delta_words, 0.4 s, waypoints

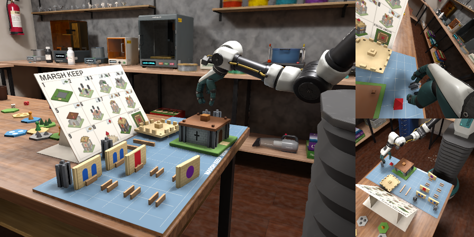R 118 229 1073, 1 100 -1, -57 1 82, 39, tips 15 20 125, 24 74 125, 6 74 125, -10 40 66, -22 39 59. Base. Camera 357, 0 27 96, 100 0 0

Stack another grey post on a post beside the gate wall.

R right 7 down 25 away 65 cw 10 close 1t500500500m500500500r500500500l500500500 B500500500
